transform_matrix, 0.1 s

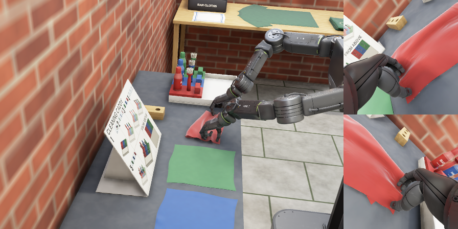R 585 -142 13, 2 0 -100, 98 -18 2, 38, tips 12 11 105, 20 63 105, 5 59 105, -8 33 56, -18 33 50. L 615 80 13, 1 0 -100, -99 17 -1, 39, tips 12 -8 104, 20 -59 105, 5 -60 105, -8 -34 55, -18 -33 49. Base. Camera 637 1603 996, 9 -86 -50, -99 -13 4
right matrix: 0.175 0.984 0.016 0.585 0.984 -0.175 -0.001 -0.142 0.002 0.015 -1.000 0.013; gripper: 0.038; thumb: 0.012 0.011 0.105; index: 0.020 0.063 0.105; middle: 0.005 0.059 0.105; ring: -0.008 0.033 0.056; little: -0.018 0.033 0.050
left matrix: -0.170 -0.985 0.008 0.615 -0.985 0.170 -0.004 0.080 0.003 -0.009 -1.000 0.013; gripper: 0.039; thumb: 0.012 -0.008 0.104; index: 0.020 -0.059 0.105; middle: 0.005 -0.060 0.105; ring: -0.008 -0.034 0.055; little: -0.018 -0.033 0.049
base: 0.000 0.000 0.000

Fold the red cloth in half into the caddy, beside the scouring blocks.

right matrix: 0.175 0.985 0.013 0.584 0.985 -0.175 -0.002 -0.142 0.000 0.013 -1.000 0.010; gripper: 0.000; thumb: 0.015 0.042 0.096; index: 0.018 0.047 0.101; middle: 0.005 0.046 0.100; ring: -0.008 0.033 0.054; little: -0.018 0.033 0.048
left matrix: -0.171 -0.985 0.014 0.617 -0.985 0.171 -0.003 0.081 0.001 -0.014 -1.000 0.009; gripper: 0.000; thumb: 0.015 -0.041 0.097; index: 0.018 -0.044 0.101; middle: 0.004 -0.046 0.100; ring: -0.008 -0.034 0.052; little: -0.018 -0.033 0.048
